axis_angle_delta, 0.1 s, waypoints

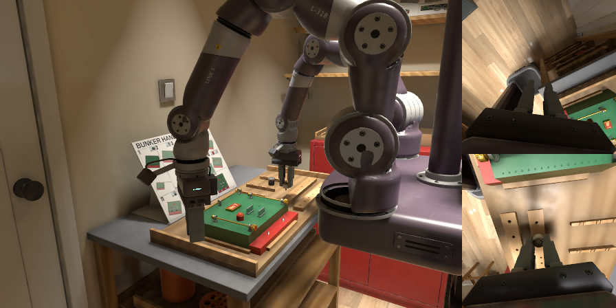R 413 -328 92, 0 -1 -100, 100 8 0, 20. L 345 272 180, 0 0 -100, 76 -64 0, 22. Base. Camera -58 747 494, 53 -81 -24, -84 -54 -3

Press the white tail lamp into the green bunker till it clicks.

right position: 0.5 6.9 2.0; rotation: 0.02 0.03 1.00 8.5; gripper: 0.0
left position: 0.0 0.0 0.0; rotation: 0.16 -0.96 -0.21 0.3
base: 0.0 0.0 0.0
